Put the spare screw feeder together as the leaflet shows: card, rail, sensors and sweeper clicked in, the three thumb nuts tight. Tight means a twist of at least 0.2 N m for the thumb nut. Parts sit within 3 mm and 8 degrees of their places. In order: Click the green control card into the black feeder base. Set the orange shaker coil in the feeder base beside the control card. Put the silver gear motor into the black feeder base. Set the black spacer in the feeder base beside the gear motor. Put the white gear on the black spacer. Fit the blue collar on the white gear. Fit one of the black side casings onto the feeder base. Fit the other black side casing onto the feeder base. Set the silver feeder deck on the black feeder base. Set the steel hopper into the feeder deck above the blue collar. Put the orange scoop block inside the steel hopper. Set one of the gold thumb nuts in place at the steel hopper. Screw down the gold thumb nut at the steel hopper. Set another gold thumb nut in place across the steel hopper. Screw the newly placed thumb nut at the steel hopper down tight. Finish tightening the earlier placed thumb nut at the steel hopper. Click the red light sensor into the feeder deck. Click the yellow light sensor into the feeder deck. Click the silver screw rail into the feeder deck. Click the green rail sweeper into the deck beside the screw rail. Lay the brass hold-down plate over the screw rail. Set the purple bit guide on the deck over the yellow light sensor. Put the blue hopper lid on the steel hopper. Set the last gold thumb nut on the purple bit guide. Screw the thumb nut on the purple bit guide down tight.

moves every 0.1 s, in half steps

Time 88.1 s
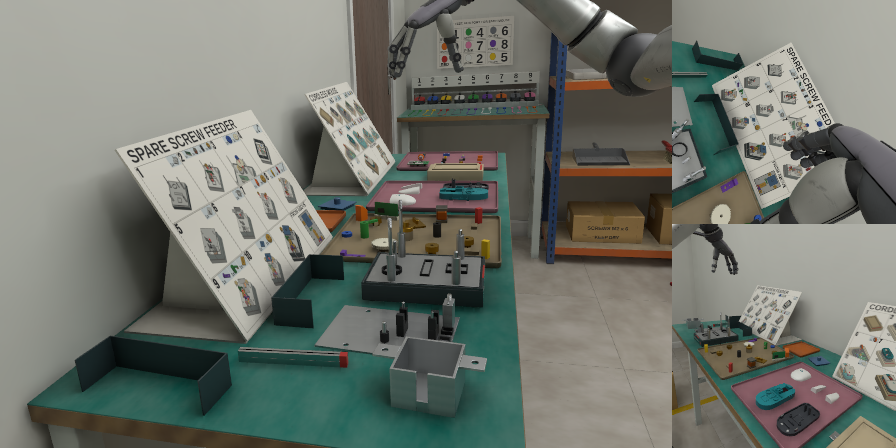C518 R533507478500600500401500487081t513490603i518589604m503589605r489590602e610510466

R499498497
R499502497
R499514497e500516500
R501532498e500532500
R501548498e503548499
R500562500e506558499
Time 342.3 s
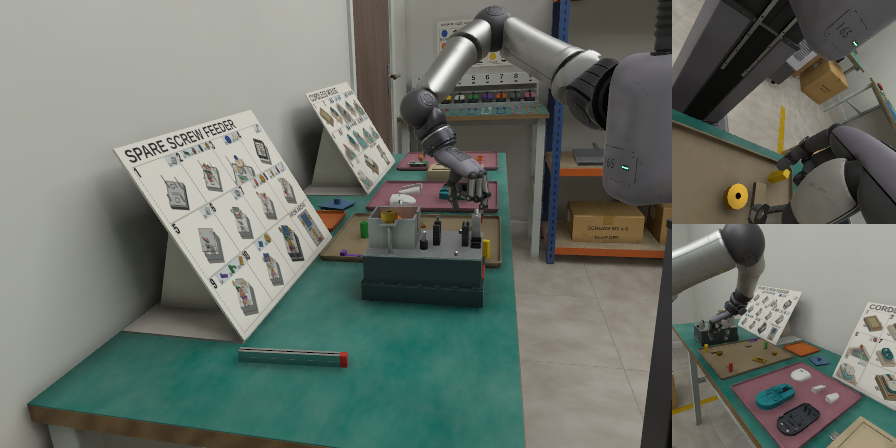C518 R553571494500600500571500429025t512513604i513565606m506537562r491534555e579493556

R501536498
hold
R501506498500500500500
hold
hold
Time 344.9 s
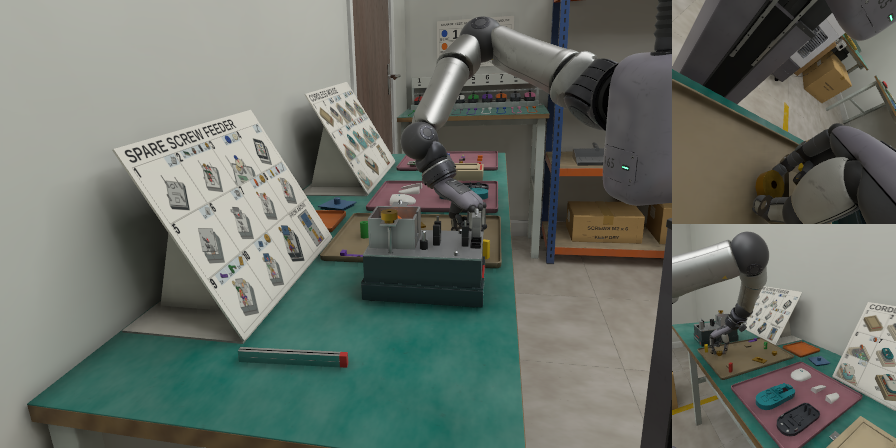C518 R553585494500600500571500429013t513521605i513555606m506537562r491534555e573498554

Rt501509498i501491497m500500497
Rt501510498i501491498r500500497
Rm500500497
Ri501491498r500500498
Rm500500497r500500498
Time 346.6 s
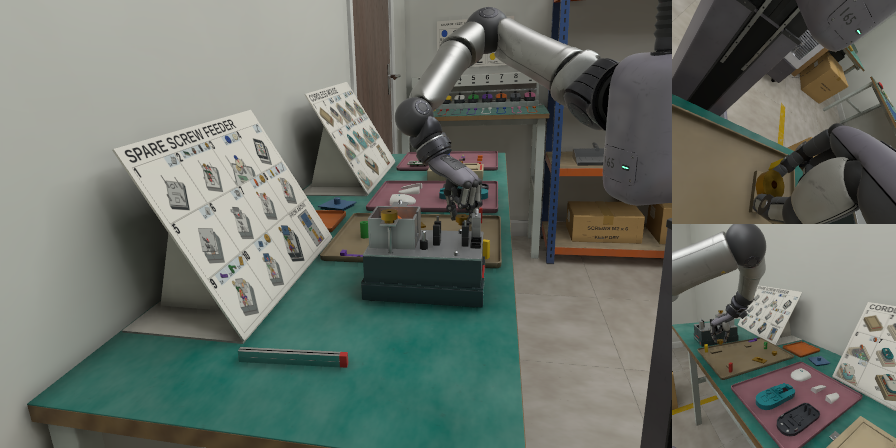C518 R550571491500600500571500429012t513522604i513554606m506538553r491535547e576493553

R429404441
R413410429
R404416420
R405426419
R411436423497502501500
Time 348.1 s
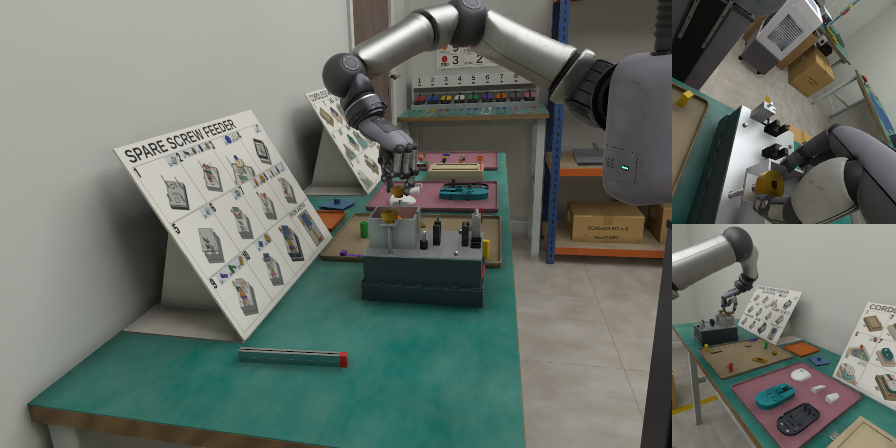C518 R520552468500600499570499429012t513522604i513554606m506538553r491535547e558489525

hold
hold
Re494518513
R502498497e490536524
Re487550532
Re485556531
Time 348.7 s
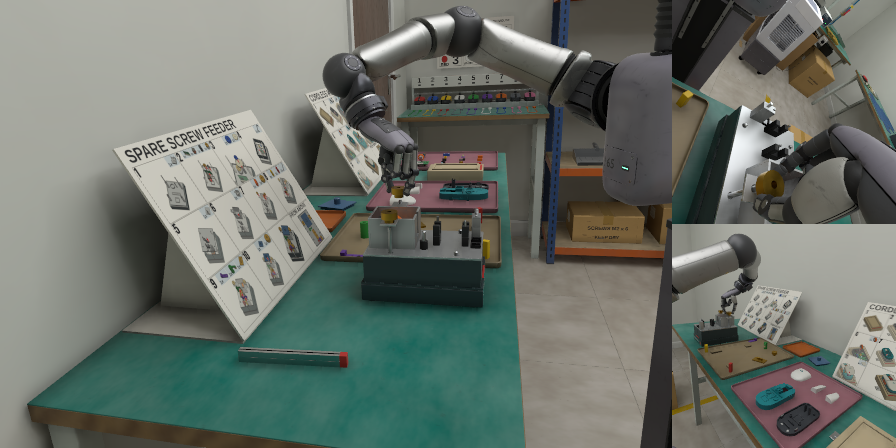C518 R520552468500600499570499429012t513522604i513554606m506538553r491535547e556493528

Re486560529
Re486562526
Re486564522
hold
hold
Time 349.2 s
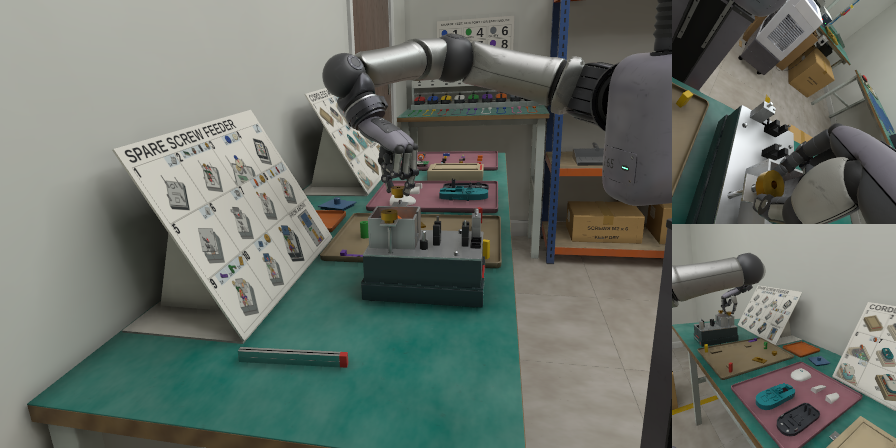C518 R520552468500600499570499429012t513522604i513554606m506538553r491535547e554505533

hold
hold
hold
R504500498502500501500
R506502499
R506504499
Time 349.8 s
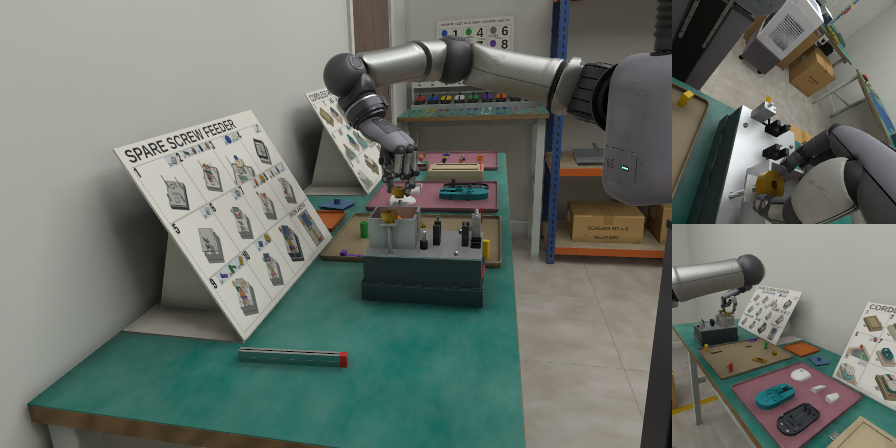C518 R520552468500600500570500429012t513522604i513554606m506538553r491535547e554506534

R504504498
R504504498
R501504498
hold
R501502498
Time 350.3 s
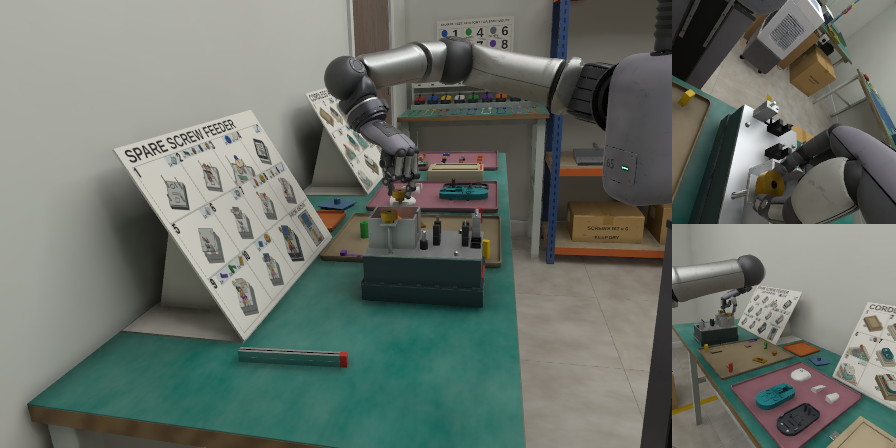C518 R520553468500600500570500429012t513522604i513554606m506538553r491535547e554506534

R502500497
R502500497
hold
R504500498t499508498i502490497r500501500
hold
R503498502
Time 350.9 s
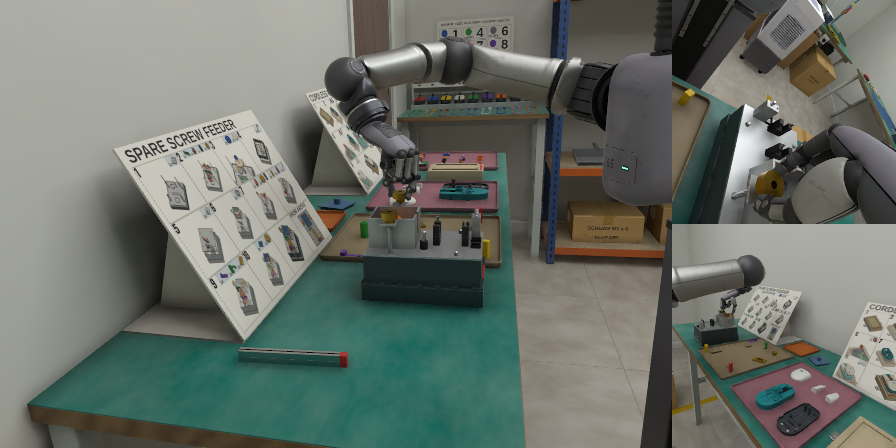C518 R520554468500600500570500429012t512522604i513554606m506538553r491536547e554506534

R502498501
R500498500
hold
R498500499
R501500498
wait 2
Rt501505499i501493498m500500501
R501500498t501504500i500495499m500499502r500500501
Rm500499503r500499502
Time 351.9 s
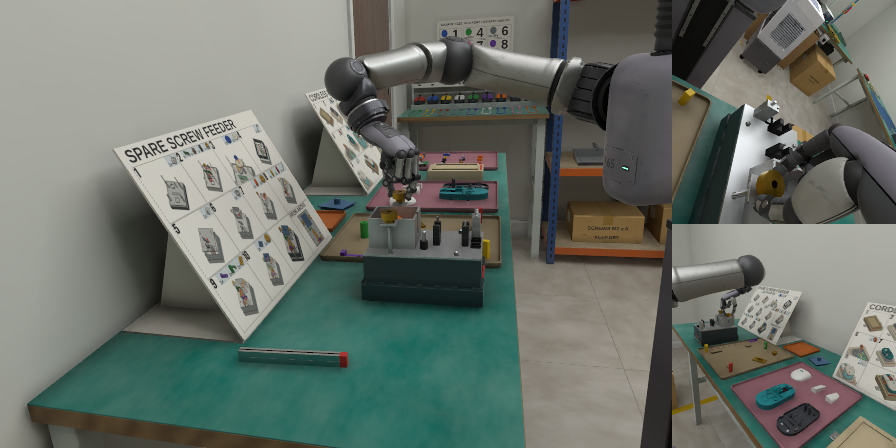C518 R520554468500600500570500429012t512522605i513555606m506537554r491536548e554506534

Rt500504499r500499503
Rm500500502
hold
hold
R501500498500544500500t500506499i501493498
R501500498500588500500t501507499i502491498e541492563
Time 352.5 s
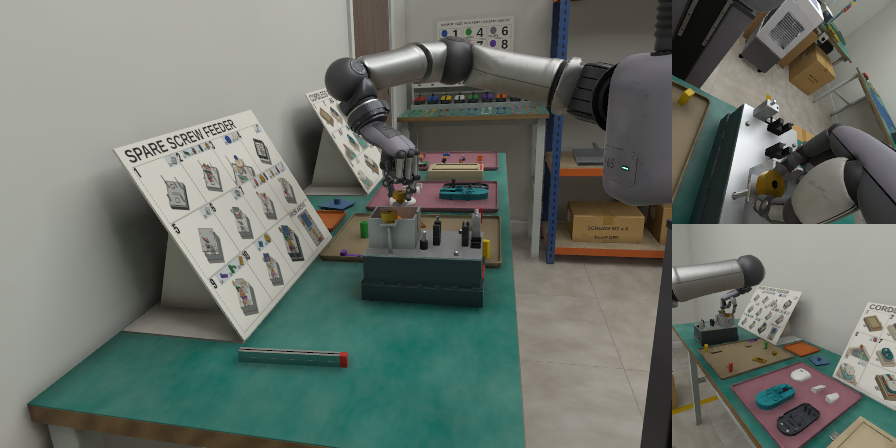C518 R520554468500600500567500426012t512522604i513554606m506537556r491535550e554506535

R502500501500624500500t501508498i502490497m500500499r500500499
R502500501500636500500t501510498i501489497m500500498r500501498
R503500499498638499500t502512497i502487496
R503500499497634501500t502513496i502484494m500500498r500501498e564438538
R504500498496626500500t503515496i503482494m500501498
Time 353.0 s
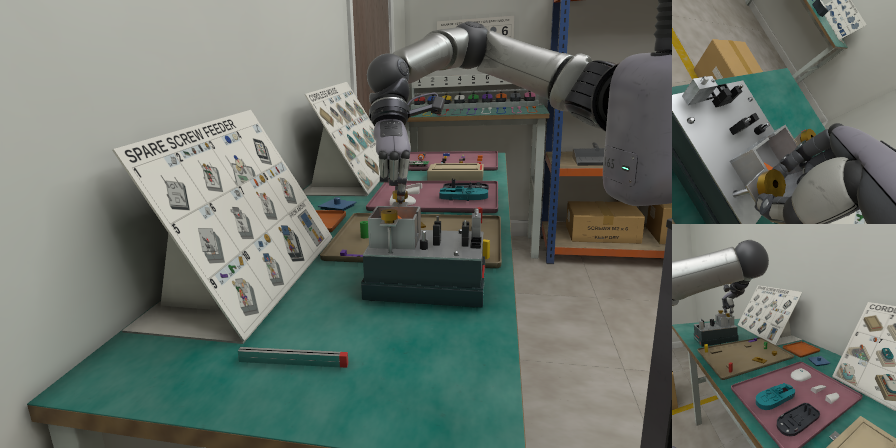C518 R520554468500600502483502401010t512523604i513554606m506537554r491536548e566499548

R504500498497618501500t503515495
R504500498497610501500i503482494e551372438
R504500498497608501500e550366406
R504500498499606502500
R504500498500612500500e532402381
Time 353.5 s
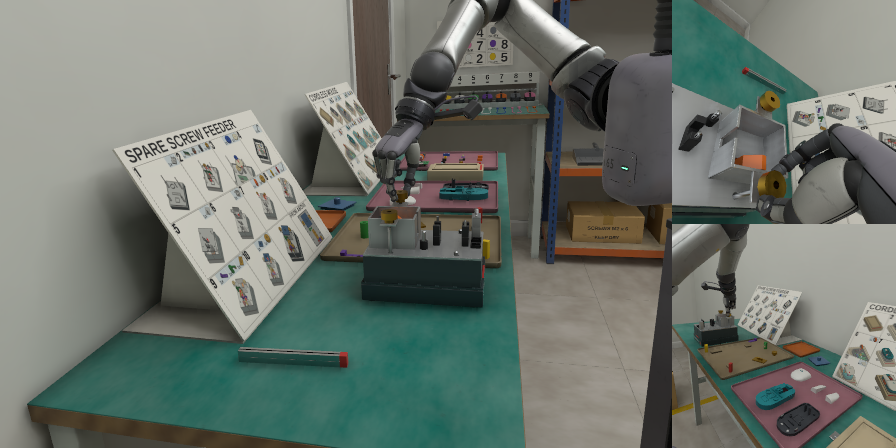C518 R520554468501600500419501442010t511523604i514554605m506538553r491536547e576476537

R503500499500624500500t505516496
R503500499501634503500
R503500499502640504500e499464362
R504498498502644504500
R504500498502644501500
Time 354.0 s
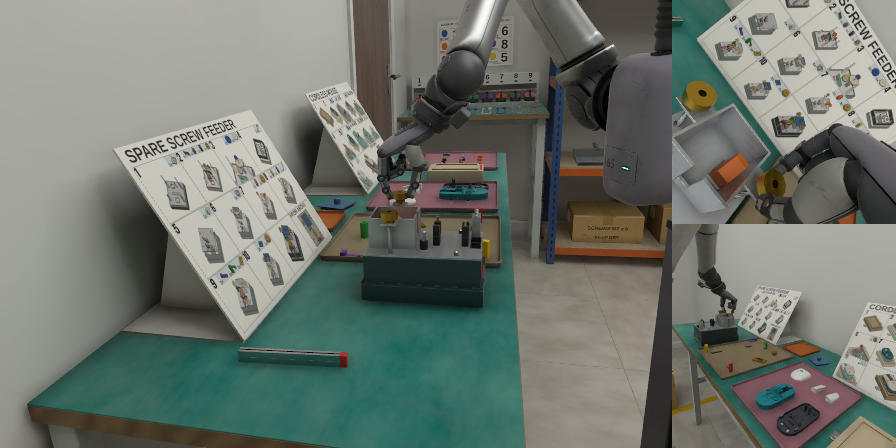C518 R520554468501600500402501518010t512523604i514554606m506538553r491536547e578465511

R503500495502644501500e473516386
R503500495502644501500t505516495
R503500495503644499500
R503500495501644498500
R503500495501644498500
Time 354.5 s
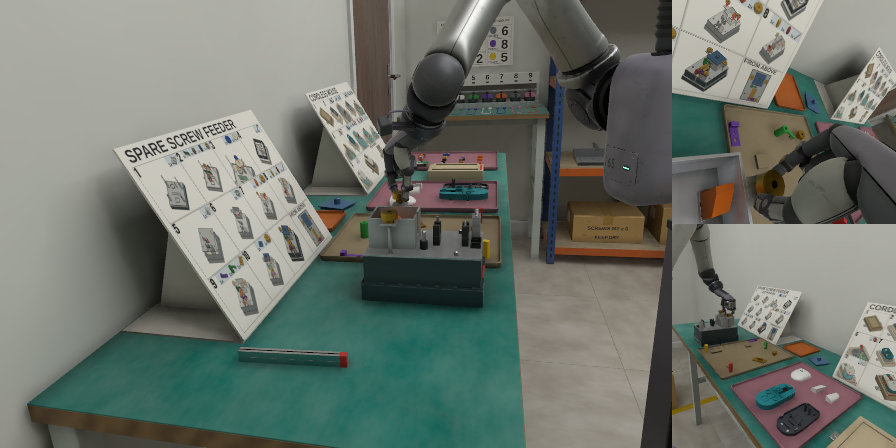C518 R520554468500600499463500593011t513523604i514553605m506538553r491536547e572470491

R502500494501644498500e451558455
R502500494501624498500
R502500494501580498500
R500500496500540500500
hold
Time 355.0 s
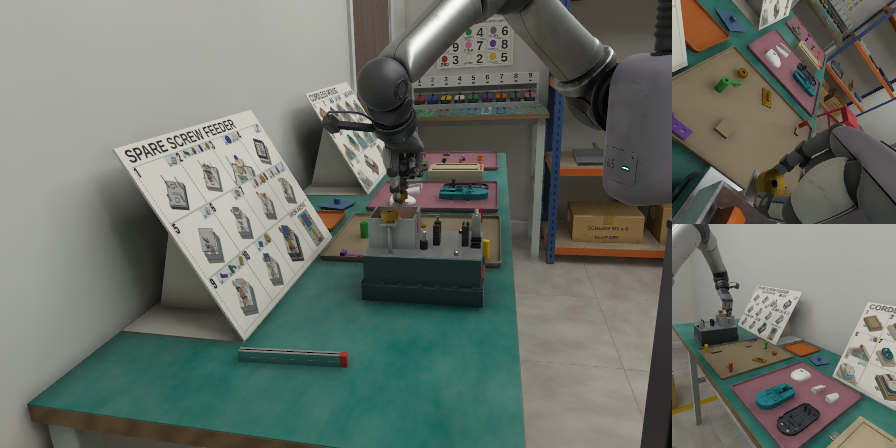C518 R520554468500600500544500590010t514523604i514554606m506538553r491536547e565478485

hold
hold
Rt502513496i501486495
Rt501505499i500495499
Rt500499500i500501500
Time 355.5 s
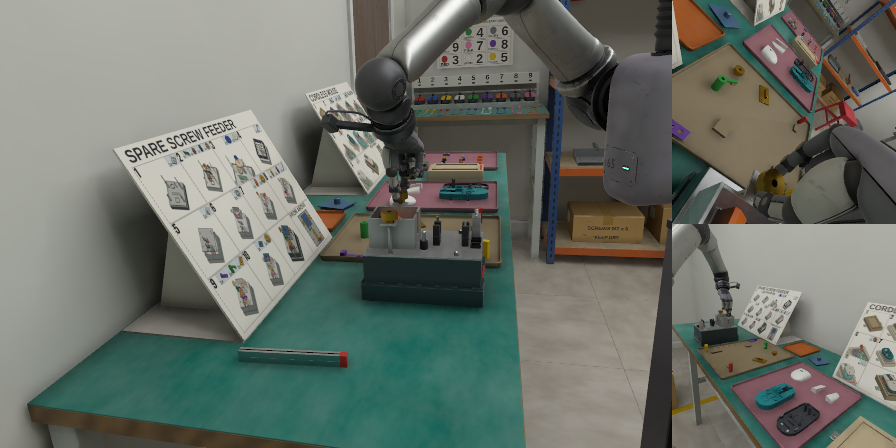C518 R520554468500600499546501589011t514523604i513554606m506538553r491536547e565478485

Rt500498500i501502500
Rt500496500i501502500
Rt500495500i501503500
Ri500505499m500499504r500499503
Rt499498500m500500505r500499504
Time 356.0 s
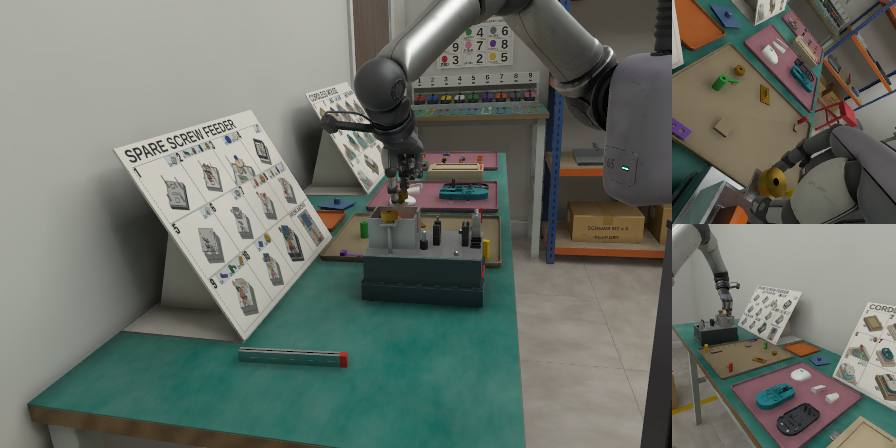C518 R520554468500600499546501589018t514518604i514559606m506538553r491536548e565478485

Ri499502499m499500505r500499504
Ri499500500m499500505r500499504
Rr500499504
R500498500503496499500m500499504
R498496499503486499500
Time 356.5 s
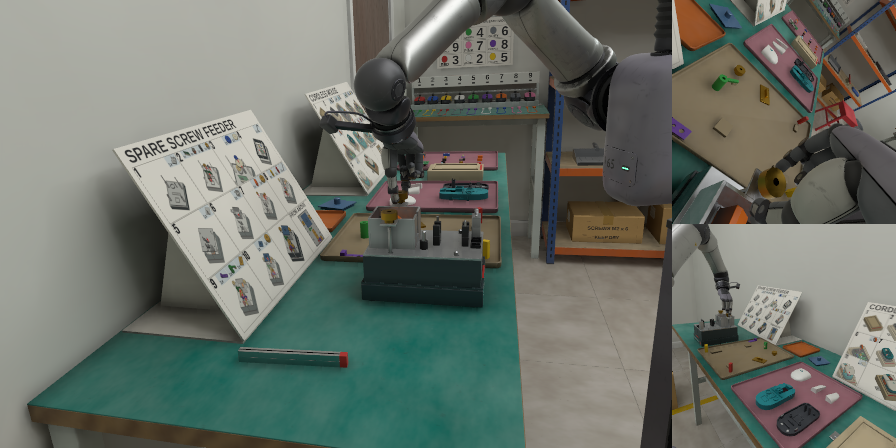C518 R520554468500600500545500589019t513518604i513561605m505537561r491534554e565478485

R498496499503452499500r500500501
R501496498500414500500t499500500e529466514
R503498499500384500500
R503496499500368500500e547446541
R503498499500362500500
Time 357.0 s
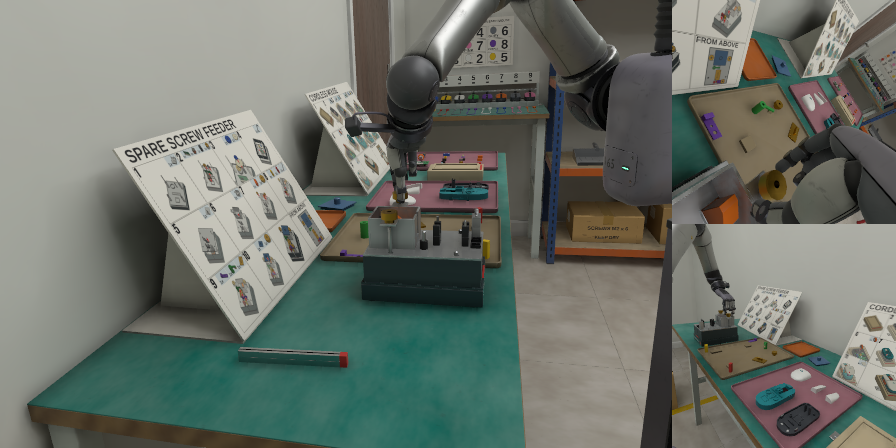C518 R520554468500600500491500600019t512518604i513561605m505536562r491534555e571472487

R501498498500362500500e545452568
R501498498500362500500
R502498497500362500500e535470595
R504498498500362500500
R504498498500362500500e519496620
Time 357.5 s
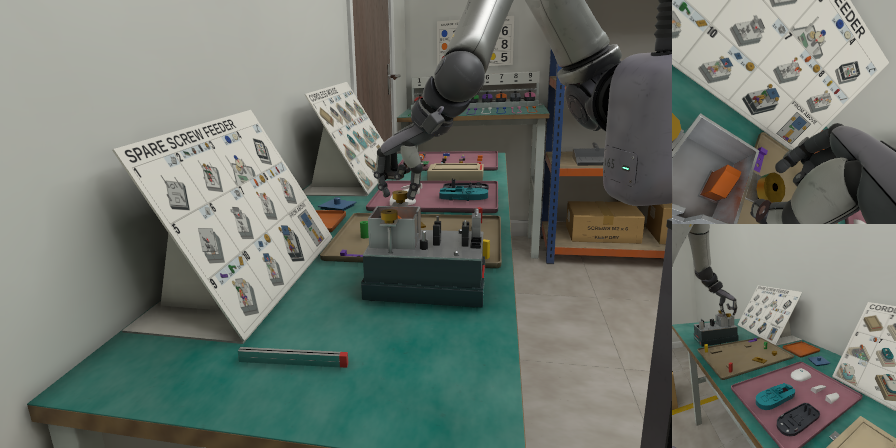C518 R519554468500600500412500548019t512518604i513561605m505536562r491534555e578464503

R504498498500362500500
R504500498500364500500
R503500499499372502500
R501500498499384502500e480568629
R501498498499392502500
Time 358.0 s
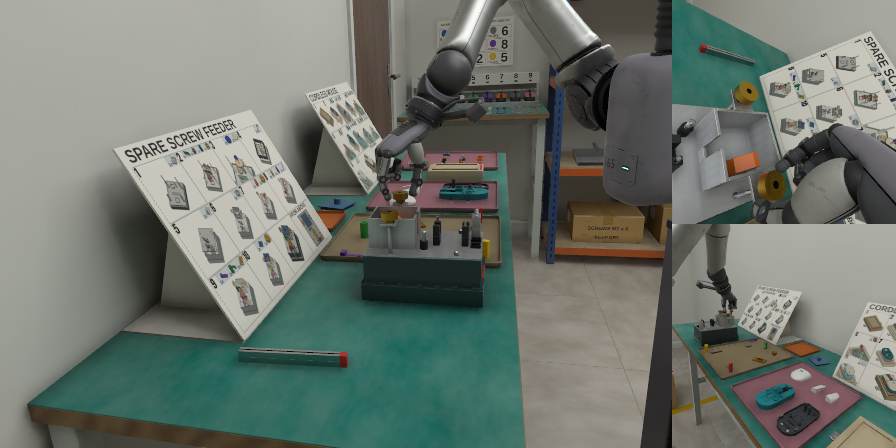C518 R520554468500600500409501459019t512518604i513561605m505536562r491534555e579469528

R498498499499396502500
R497498501499396502500
R499500502499392502500
R499500502499384502500
R500498500497374501500
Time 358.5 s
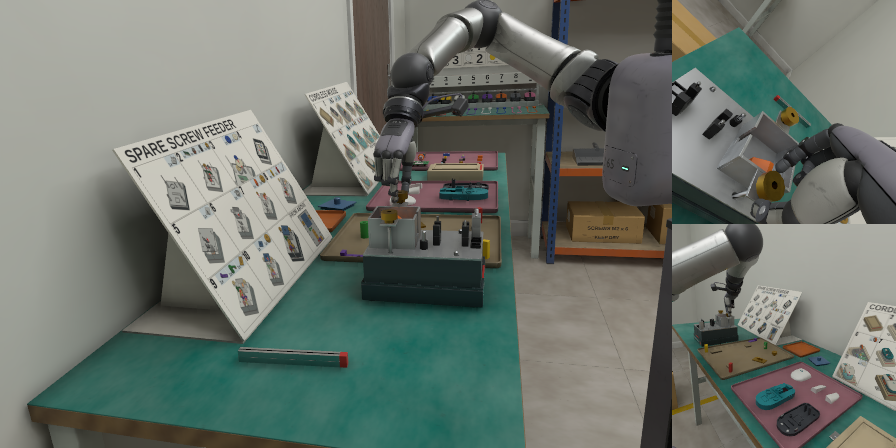C518 R520554468500600501452501412019t512518604i513561605m505536562r491534555e570492547

R501498498497366501500
R502498497496378500500
R502498497496412500500
R502498497497448501500
hold
